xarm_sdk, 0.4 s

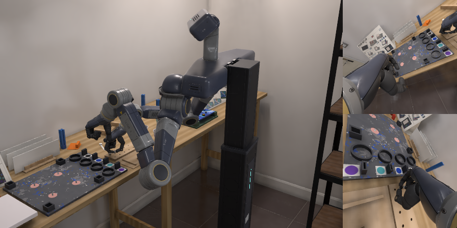R 511 58 34, 1 0 -100, 73 68 0, 1, tips 18 34 106, 19 57 108, 7 43 68, -10 40 60, -21 39 54. L 322 381 273, 0 0 -100, -100 0 0, 15, tips 17 -26 107, 17 -68 108, 6 -44 74, -10 -40 66, -21 -39 60. Base. Camera -589 1463 934, 45 -82 -36, -88 -48 0
right.set_servo_cartesian([510.8, 57.6, 33.9, 179.7, 0.2, 133.1])
right.set_gripper_position(13)
right.move_thumb(17.6, 33.7, 106.3)
right.move_index(18.6, 56.9, 108.2)
right.move_middle(6.6, 43.3, 67.9)
right.move_ring(-9.9, 40.2, 60.2)
right.move_little(-21.1, 39.3, 54.4)
left.set_servo_cartesian([322.1, 381.0, 273.3, 180.0, -0.2, -89.8])
left.set_gripper_position(133)
left.move_thumb(17.5, -25.9, 106.6)
left.move_index(17.1, -68.3, 107.6)
left.move_middle(6.3, -43.6, 73.8)
left.move_ring(-9.5, -40.0, 65.8)
left.move_little(-20.9, -38.8, 59.7)
base.move(0.0, 0.0, 0.0)

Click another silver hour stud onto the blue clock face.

right.set_servo_cartesian([506.4, -15.6, 90.6, 179.8, 0.0, 129.9])
right.set_gripper_position(2)
right.move_thumb(17.7, 36.3, 105.1)
right.move_index(19.5, 53.0, 105.9)
right.move_middle(6.6, 44.4, 66.4)
right.move_ring(-9.9, 41.2, 58.6)
right.move_little(-20.9, 39.9, 53.5)
left.set_servo_cartesian([321.9, 380.8, 273.4, 180.0, -0.2, -89.8])
left.set_gripper_position(134)
left.move_thumb(17.4, -25.6, 106.6)
left.move_middle(6.3, -43.8, 73.3)
left.move_ring(-9.6, -39.9, 65.7)
left.move_little(-20.6, -38.8, 59.7)
